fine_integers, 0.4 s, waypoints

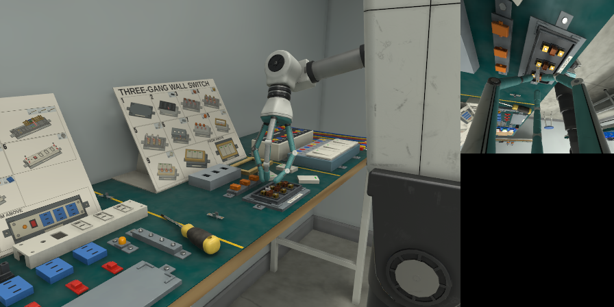R 403 -395 56, -14 42 -90, -96 15 22, 29, tips 0 -18 200, 15 9 200, -24 14 200. Base. Camera -28 354 359, 57 -77 -27, -80 -59 1
40297,-39507,5588,-18484,22540,6330,2928,0,-1783,19988,1514,891,19987,-2408,1373,19953,0,0,0

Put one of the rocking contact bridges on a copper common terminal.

40059,-39185,4588,-18387,22647,6300,2949,0,-1824,19982,1567,911,19999,-2374,1362,19861,-2,2,0
